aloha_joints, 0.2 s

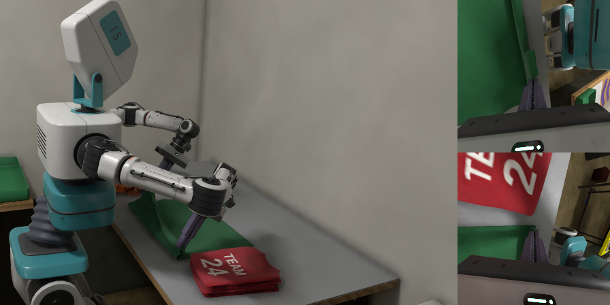R joints 77 51 -88 106 107 -102 -33, 304 -232 45, -53 1 -85, -85 0 53, 3. L joints 88 31 -89 94 118 -104 -23, 336 123 112, -55 0 -84, -84 0 55, 3. Torso joints 319. Base. Camera -269 -1450 725, 49 83 -27, 87 -49 8
[1.528, 0.539, -1.560, 1.647, 2.064, -1.808, -0.396, 0.03, 1.348, 0.889, -1.540, 1.856, 1.862, -1.780, -0.568, 0.02, 0.319, 0.000, 0.000, 0.000]

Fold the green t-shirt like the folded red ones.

[1.504, 0.489, -1.569, 1.512, 2.060, -1.850, -0.473, 0.01, 1.341, 0.854, -1.546, 1.782, 1.886, -1.813, -0.598, 0.01, 0.319, 0.000, 0.000, 0.000]
